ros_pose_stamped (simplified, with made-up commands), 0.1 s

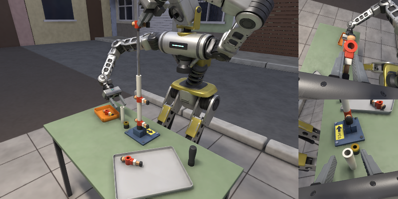R 340 -235 735, -1 82 -57, 100 1 0, 54. L 358 -8 1203, 0 -70 -71, -100 0 0, 19. Base. Camera 913 600 1224, -64 -65 -41, -71 70 1
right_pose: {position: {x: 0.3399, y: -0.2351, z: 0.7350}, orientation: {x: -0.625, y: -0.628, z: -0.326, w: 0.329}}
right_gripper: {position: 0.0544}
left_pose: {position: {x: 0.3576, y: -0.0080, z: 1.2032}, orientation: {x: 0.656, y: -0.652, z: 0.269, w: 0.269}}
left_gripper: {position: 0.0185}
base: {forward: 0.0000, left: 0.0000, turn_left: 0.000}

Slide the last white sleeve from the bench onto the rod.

right_pose: {position: {x: 0.3400, y: -0.2221, z: 0.7060}, orientation: {x: -0.626, y: -0.628, z: -0.326, w: 0.327}}
left_pose: {position: {x: 0.3576, y: -0.0080, z: 1.1882}, orientation: {x: 0.659, y: -0.650, z: 0.270, w: 0.267}}
left_gripper: {position: 0.0126}
base: {forward: -0.0001, left: 0.0000, turn_left: 0.000}
